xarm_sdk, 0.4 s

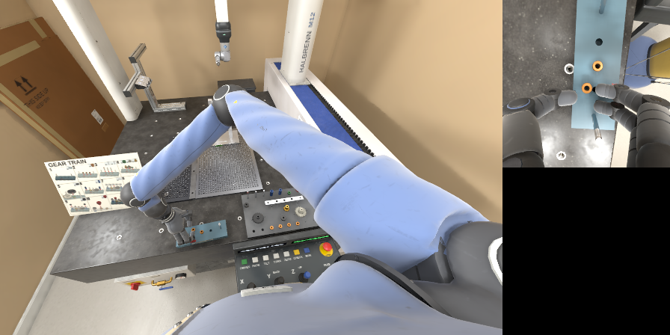R 537 164 27, -1 -24 -97, -100 7 0, 27, tips 0 -26 159, 15 23 160, -15 24 160. Base. Camera 133 -22 873, 63 -19 -75, -28 -96 0
arm.set_servo_cartesian([537.3, 163.9, 27.1, -179.7, -13.9, -94.0])
arm.set_gripper_position(148)
arm.move_thumb(0.0, -25.5, 158.5)
arm.move_index(15.2, 23.5, 159.9)
arm.move_middle(-15.2, 23.6, 160.1)
base.move(0.0, 0.0, 0.0)

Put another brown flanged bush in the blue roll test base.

arm.set_servo_cartesian([537.1, 161.5, 38.2, -179.6, -2.0, -94.0])
arm.set_gripper_position(145)
arm.move_thumb(0.0, -25.6, 159.0)
arm.move_index(15.2, 24.3, 160.4)
arm.move_middle(-15.2, 23.7, 160.0)
